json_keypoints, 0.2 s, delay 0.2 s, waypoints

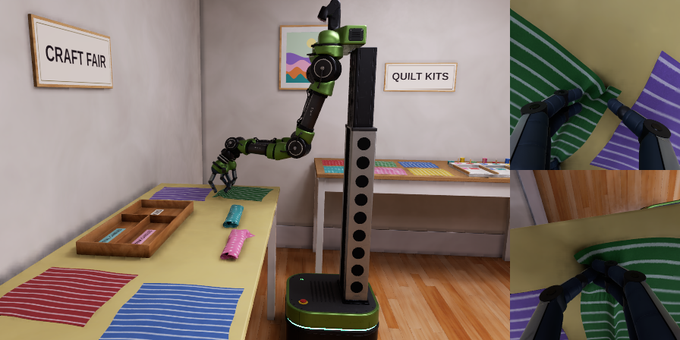R 571 -107 818, -2 0 -100, -100 8 2, 0, tips 0 -6 145, 12 4 147, -12 3 146. L 586 89 835, 0 0 -100, 95 32 0, 35, tips 0 27 145, 12 -26 146, -12 -26 146. Base. Camera 250 2167 1326, 8 -98 -18, -100 -8 1
{"right": {"points": [573.2, -107.2, 938.0, 580.5, -107.9, 817.8, 560.6, -106.2, 818.2], "thumb": [0.0, -5.5, 144.9], "index": [11.5, 4.3, 146.8], "middle": [-11.5, 2.9, 146.0]}, "left": {"points": [586.7, 89.2, 955.3, 612.5, 98.2, 835.2, 559.9, 80.6, 835.4], "thumb": [0.0, 26.7, 145.2], "index": [11.5, -26.2, 146.5], "middle": [-11.5, -25.5, 146.5]}, "base": [0.0, 0.0, 0.000]}

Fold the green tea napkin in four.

{"right": {"points": [572.2, -107.1, 935.1, 579.8, -108.4, 814.9, 559.5, -106.7, 815.4], "thumb": [0.0, 9.9, 137.1], "index": [11.5, -9.5, 140.2], "middle": [-11.5, -8.1, 140.5]}, "left": {"points": [592.1, 69.2, 950.5, 619.0, 71.0, 830.5, 565.2, 68.1, 830.5], "thumb": [0.0, 25.4, 145.2], "index": [11.5, -24.7, 146.5], "middle": [-11.5, -25.3, 147.0]}, "base": [-0.3, 0.0, 0.000]}
